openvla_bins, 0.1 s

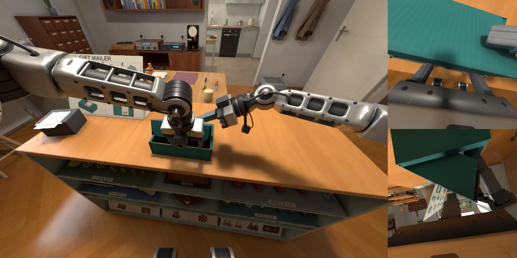R 21 -34 452, -87 27 42, -15 66 -73, 0. L -26 50 446, 4 54 84, 99 10 -11, 84. Base. Head 0 42. Camera 415, 0 -74 -67

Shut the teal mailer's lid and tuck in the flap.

128 135 128 127 130 128 0 128 128 128 128 128 128 197 128 128 128 128 128
